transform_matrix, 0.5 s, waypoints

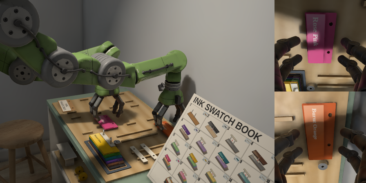R 653 -82 787, 0 0 -100, 100 -1 0, 68, tips 19 -42 146, 18 42 147, -18 42 146, -18 -42 146. L 451 66 795, 0 0 -100, 100 0 0, 68, tips 18 42 147, 18 -42 147, -18 -42 147, -18 42 147. Base. Camera -11 -978 1368, 46 80 -38, 88 -48 5
right matrix: 0.010 1.000 0.005 0.653 1.000 -0.010 0.002 -0.082 0.002 0.005 -1.000 0.787; gripper: 0.068; thumb: 0.019 -0.042 0.146; index: 0.018 0.042 0.147; middle: -0.018 0.042 0.146; ring: -0.018 -0.042 0.146
left matrix: -0.002 1.000 -0.003 0.451 1.000 0.002 0.000 0.066 0.000 -0.003 -1.000 0.795; gripper: 0.068; thumb: 0.018 0.042 0.147; index: 0.018 -0.042 0.147; middle: -0.018 -0.042 0.147; ring: -0.018 0.042 0.147
base: 0.000 0.000 0.000

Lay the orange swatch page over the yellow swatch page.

right matrix: 0.010 1.000 0.001 0.652 1.000 -0.010 0.001 -0.082 0.001 0.001 -1.000 0.763
left matrix: -0.002 1.000 -0.003 0.451 1.000 0.002 0.001 0.066 0.001 -0.003 -1.000 0.795; gripper: 0.069; thumb: 0.018 0.043 0.147; index: 0.018 -0.043 0.147
